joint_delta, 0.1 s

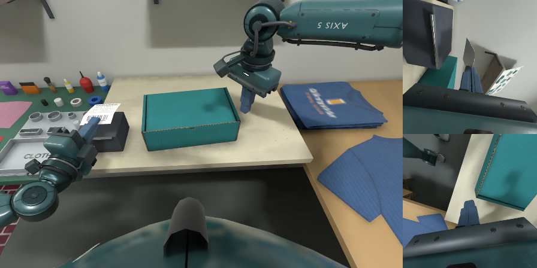R joints 105 32 -106 92 -78 82 -69, 495 -140 165, 0 0 -100, 81 59 0, 0. L joints 35 73 -76 127 126 50 -154, 477 248 146, 98 -20 0, 0 0 100, 0. Torso joints 432. Base. Head -3 48. Camera 108 -4 498, 67 -4 -74, -5 -100 0

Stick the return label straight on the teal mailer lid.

R500500500500500500500504 L500500500500500500500499 B500500500
